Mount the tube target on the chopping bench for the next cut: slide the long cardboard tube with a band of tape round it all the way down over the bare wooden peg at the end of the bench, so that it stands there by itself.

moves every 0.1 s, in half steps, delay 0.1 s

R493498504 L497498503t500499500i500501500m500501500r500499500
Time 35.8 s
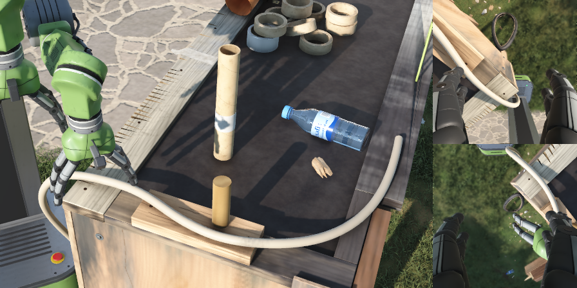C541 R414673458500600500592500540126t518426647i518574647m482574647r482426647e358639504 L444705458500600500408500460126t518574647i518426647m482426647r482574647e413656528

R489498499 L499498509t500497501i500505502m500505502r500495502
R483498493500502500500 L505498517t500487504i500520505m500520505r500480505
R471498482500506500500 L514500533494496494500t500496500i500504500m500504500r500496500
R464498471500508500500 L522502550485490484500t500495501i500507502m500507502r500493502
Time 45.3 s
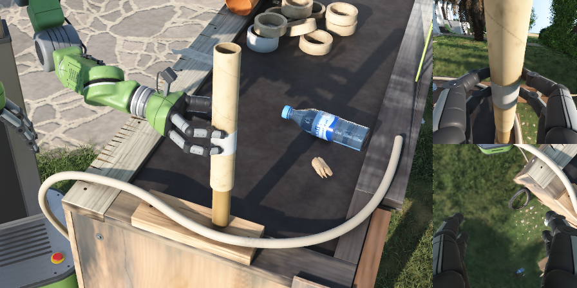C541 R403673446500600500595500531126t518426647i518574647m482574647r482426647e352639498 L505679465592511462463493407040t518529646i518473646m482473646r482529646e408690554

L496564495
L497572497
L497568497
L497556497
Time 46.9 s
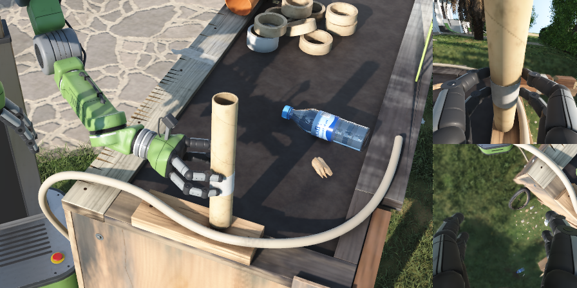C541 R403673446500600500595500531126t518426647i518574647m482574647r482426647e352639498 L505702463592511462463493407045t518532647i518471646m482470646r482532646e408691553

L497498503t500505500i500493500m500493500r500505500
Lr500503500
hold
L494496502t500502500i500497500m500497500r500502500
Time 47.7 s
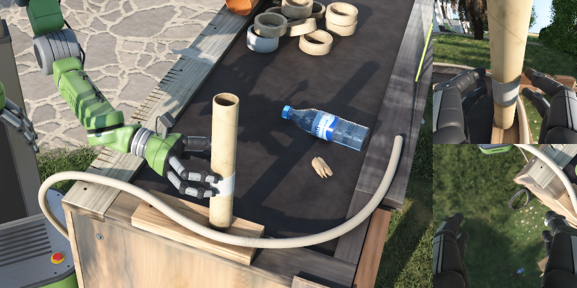C541 R403674446500600500595500531126t518426647i518574647m482574647r482426647e352639498 L502701464592511462463493407063t518539647i518461646m482461646r482539646e405694557

L425486529t500505500i500495500m500494500r500506500
L428486531t500502500i500498500m500497500r500502500
L444490523t500506500i500494500m500494500r500506500
L467494514
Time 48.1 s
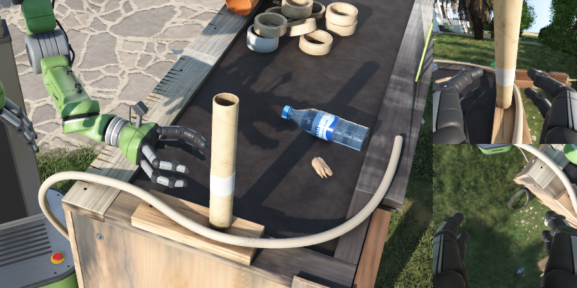C541 R403673446500600500595500531126t518426647i518574647m482574647r482426647e352639498 L487699470592511462462493408071t518543647i518457646m482456646r482543646e397699565

L485496507
hold
hold
hold
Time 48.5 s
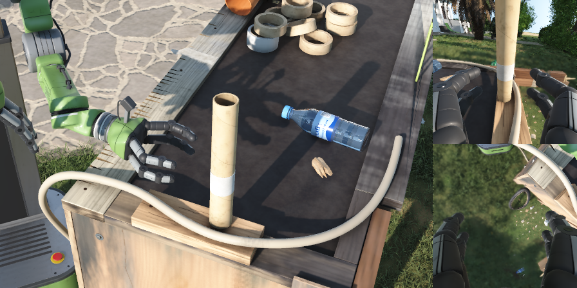C541 R403674446500600500595500531126t518426647i518574647m482574647r482426647e352639498 L484699471592511462463493407079t518548647i518453646m482452646r482548646e396699566

hold
hold
hold
L496498501
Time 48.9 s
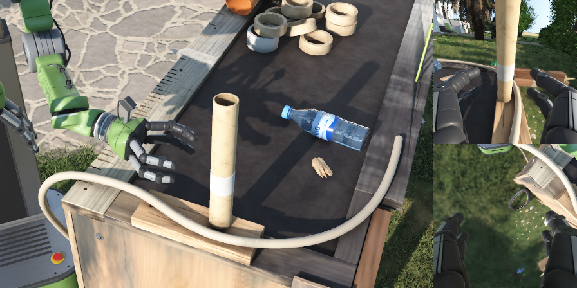C541 R403673446500600500595500531126t518426647i518574647m482574647r482426647e352639498 L484699471592511462463493407079t518548647i518453646m482452646r482548646e396699566

hold
hold
hold
hold
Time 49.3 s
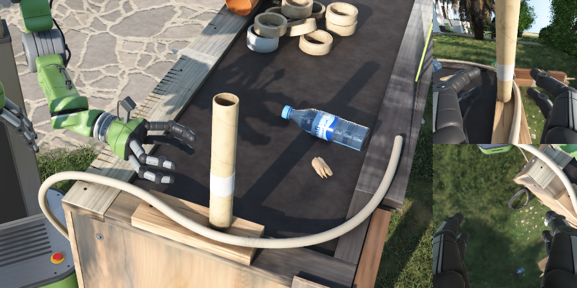C541 R403673446500600500595500531126t518426647i518574647m482574647r482426647e352639498 L484699471592511462463493407079t518548647i518453646m482452646r482548646e396699566

hold
hold
hold
hold
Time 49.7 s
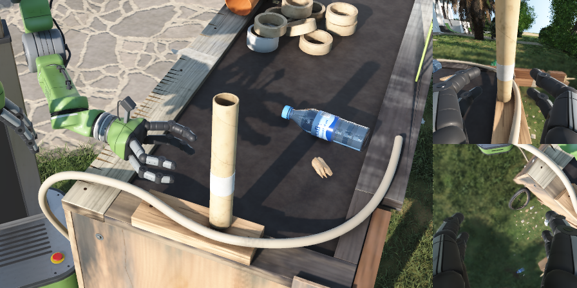C541 R403673446500600500595500531126t518426647i518574647m482574647r482426647e352639498 L484699471592511462463493407079t518548647i518453646m482452646r482548646e396699566

done
